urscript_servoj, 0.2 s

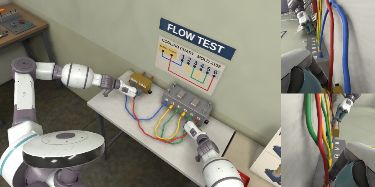R joints 149 65 -127 110 47 3 -17, 839 -250 47, 88 8 -47, 1 98 18, 0, tips 21 43 153, 25 72 155, 9 56 80. L joints 146 59 -122 111 58 -4 -30, 839 177 46, 87 -10 -48, 7 100 -7, 0, tips 20 -42 153, 25 -71 156, 9 -55 80. Torso joints 285. Base. Camera 25 -362 1080, 57 37 -74, 60 -80 7
servoj([2.6017, 1.1391, -2.2119, 1.9171, 0.8120, 0.0470, -0.2933]) # right
rq_move(255) # right
set_thumb([0.021, 0.043, 0.153]) # right
set_index([0.025, 0.072, 0.155]) # right
set_middle([0.009, 0.056, 0.080]) # right
servoj([2.5512, 1.0339, -2.1264, 1.9422, 1.0062, -0.0703, -0.5316]) # left
rq_move(254) # left
set_thumb([0.020, -0.042, 0.153]) # left
set_index([0.025, -0.071, 0.156]) # left
set_middle([0.009, -0.055, 0.080]) # left
set_torso([0.285])
set_base([0.000, 0.000, 0.0000])

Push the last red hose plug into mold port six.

servoj([2.5911, 1.1135, -2.2134, 1.8811, 0.8140, 0.0646, -0.2865]) # right
set_thumb([0.026, 0.081, 0.136]) # right
set_index([0.031, 0.035, 0.137]) # right
set_middle([0.009, 0.055, 0.080]) # right
servoj([2.5676, 1.0024, -2.1615, 1.9049, 1.0219, -0.0381, -0.5313]) # left
rq_move(255) # left
set_thumb([0.025, -0.083, 0.135]) # left
set_index([0.032, -0.031, 0.135]) # left
set_middle([0.009, -0.056, 0.079]) # left
set_base([0.000, 0.000, -0.0001])
